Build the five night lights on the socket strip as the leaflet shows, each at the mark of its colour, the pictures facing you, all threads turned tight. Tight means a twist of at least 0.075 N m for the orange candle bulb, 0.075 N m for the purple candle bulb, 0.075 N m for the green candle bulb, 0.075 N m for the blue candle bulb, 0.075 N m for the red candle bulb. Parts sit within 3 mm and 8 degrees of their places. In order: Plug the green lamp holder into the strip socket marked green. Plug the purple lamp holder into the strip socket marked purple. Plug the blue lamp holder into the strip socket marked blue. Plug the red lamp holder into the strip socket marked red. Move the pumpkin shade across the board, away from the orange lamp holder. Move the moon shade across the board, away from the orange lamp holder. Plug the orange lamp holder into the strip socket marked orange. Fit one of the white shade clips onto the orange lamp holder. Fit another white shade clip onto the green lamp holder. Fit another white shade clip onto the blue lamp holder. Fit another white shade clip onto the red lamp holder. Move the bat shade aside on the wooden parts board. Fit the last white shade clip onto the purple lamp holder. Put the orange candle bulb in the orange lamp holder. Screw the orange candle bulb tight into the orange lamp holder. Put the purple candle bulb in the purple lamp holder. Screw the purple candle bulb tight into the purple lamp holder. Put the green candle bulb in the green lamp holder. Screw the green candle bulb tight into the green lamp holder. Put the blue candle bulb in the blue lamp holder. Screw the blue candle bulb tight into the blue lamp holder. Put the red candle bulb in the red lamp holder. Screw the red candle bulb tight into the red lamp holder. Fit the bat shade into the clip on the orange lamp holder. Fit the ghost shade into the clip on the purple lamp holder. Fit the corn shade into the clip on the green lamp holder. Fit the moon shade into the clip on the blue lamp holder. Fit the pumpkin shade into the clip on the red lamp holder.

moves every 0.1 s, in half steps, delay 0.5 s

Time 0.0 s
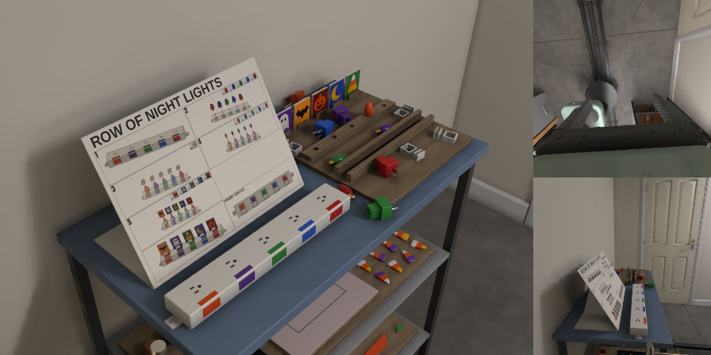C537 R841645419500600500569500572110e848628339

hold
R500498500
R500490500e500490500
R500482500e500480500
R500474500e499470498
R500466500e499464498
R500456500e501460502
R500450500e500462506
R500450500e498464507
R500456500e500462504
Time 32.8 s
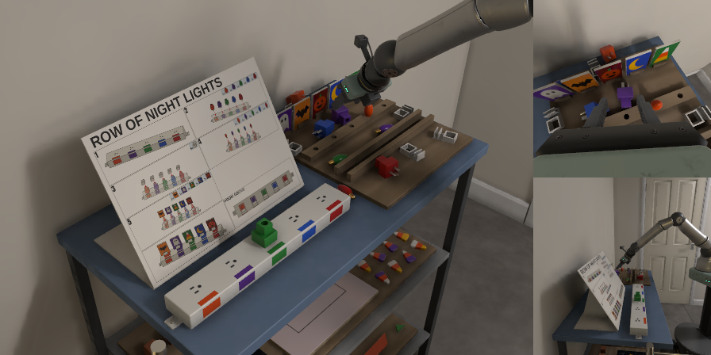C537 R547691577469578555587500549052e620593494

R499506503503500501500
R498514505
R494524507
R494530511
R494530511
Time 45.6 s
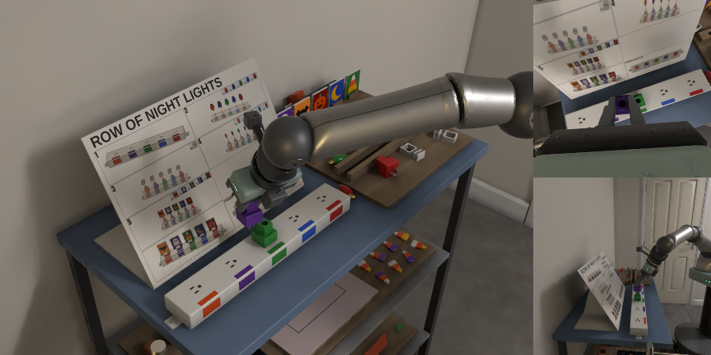C537 R489676459469585543582502557021e597618449

hold
hold
hold
R500504500
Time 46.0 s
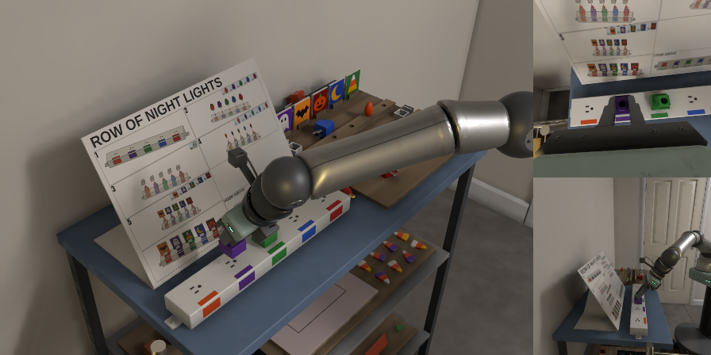C537 R483685451458582540570500572021e595623445

R500508500498500501500
R500512500
R498514501
R498516501
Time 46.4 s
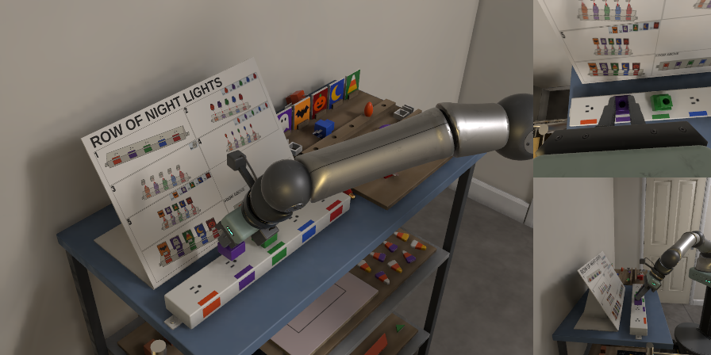C537 R483685451458581540569500572021e595624445

R500516500
R502514499
R499512498499500498500
hold
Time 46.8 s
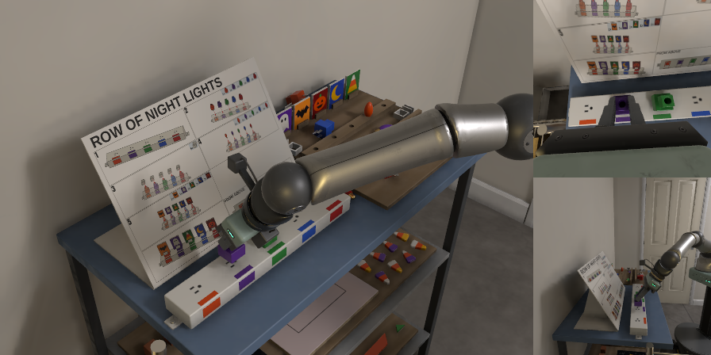C537 R483687451458582540569500572021e595624445

hold
R502506499
hold
hold
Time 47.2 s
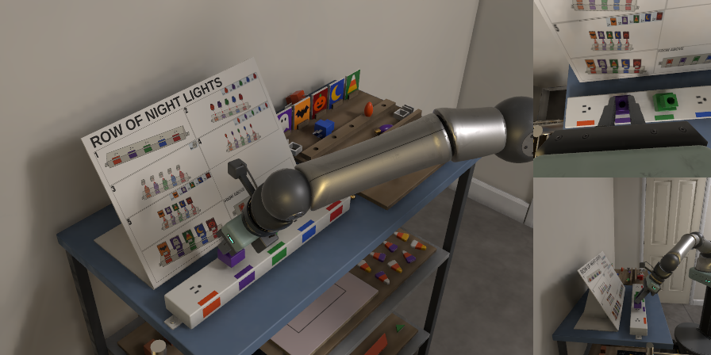C537 R483690451458581540569500572021e595625445

R502508499
R502512499
R500518500
R499526498
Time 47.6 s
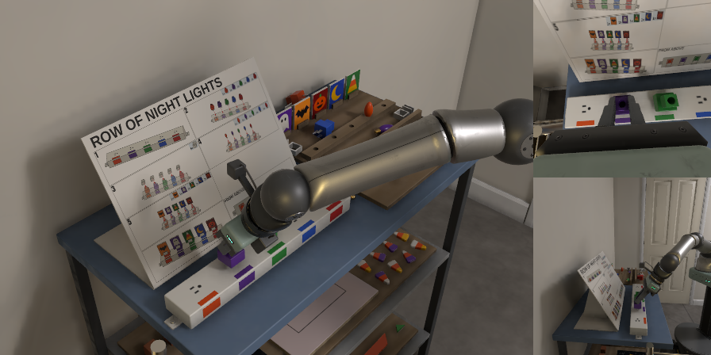C537 R483690451458581540569500572021e595626445

R501528497
R502532499e497510508
R500534500
R500534500
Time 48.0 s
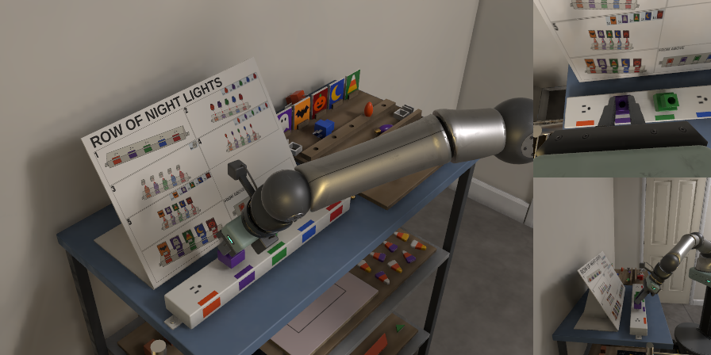C537 R483691451458581540569501572021e595626445

hold
hold
hold
R497502499500500500500
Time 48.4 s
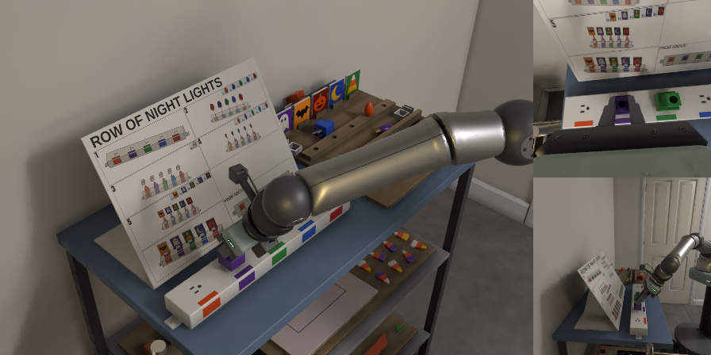C537 R483693451457581540569501572021e594626445

hold
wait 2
R500500500500500500500
hold
hold
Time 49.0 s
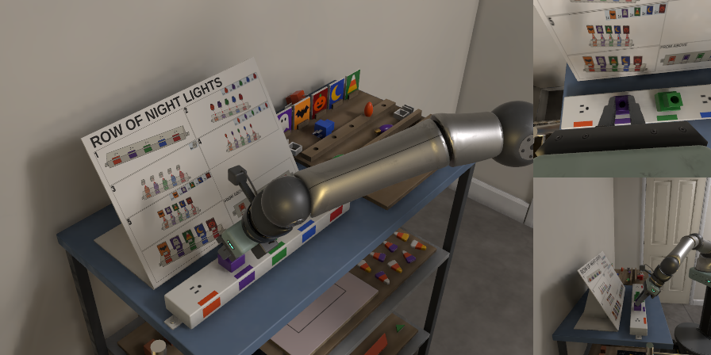C537 R483693451458581540569500572021e594627446

hold
R500500500500500500517
hold
hold
